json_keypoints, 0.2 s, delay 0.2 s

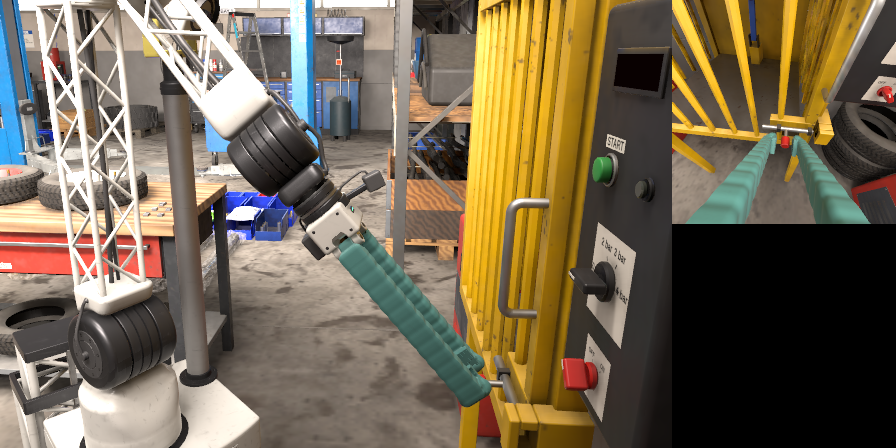R 637 288 872, 46 45 -76, 70 -71 0, 40. Camera 1057 -296 1304, -74 61 -29, 64 77 0
{"arm": {"points": [581.6, 233.4, 963.7, 616.3, 309.2, 872.3, 657.9, 266.7, 872.2]}}

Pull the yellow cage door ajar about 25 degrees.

{"arm": {"points": [567.4, 191.3, 1021.9, 604.6, 266.7, 931.5, 643.3, 223.7, 930.0]}}
